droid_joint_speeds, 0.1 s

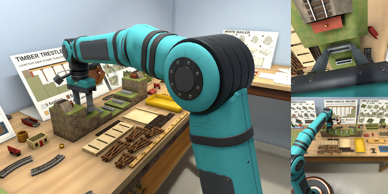R joints -36 14 85 0 82 72, 660 431 84, 0 0 -100, 59 80 0, 58. Base. Camera -134 241 445, 92 -6 -38, -7 -100 -1

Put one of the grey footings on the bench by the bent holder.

[-0.01, 0.01, -0.08, 0.00, 0.07, 0.01, 0.52, 0.000, 0.000, 0.00]
